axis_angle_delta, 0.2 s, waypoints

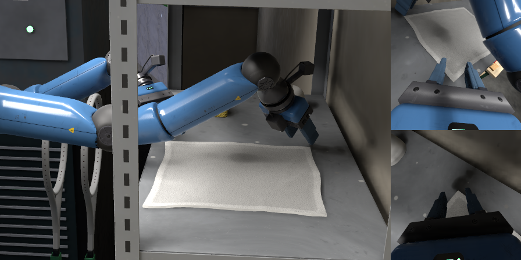R 680 -684 1415, 68 2 -74, 2 -100 0, 45. L 483 -480 1411, 0 -87 -50, -100 0 0, 46. Camera -360 -1473 1885, 64 69 -34, 74 -67 2

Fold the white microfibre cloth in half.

right position: 0.1 -0.2 -1.5; rotation: -0.21 -0.98 0.04 0.1; gripper: 3.4
left position: -0.1 -0.3 -1.1; rotation: -0.65 -0.75 0.09 0.1; gripper: 3.4
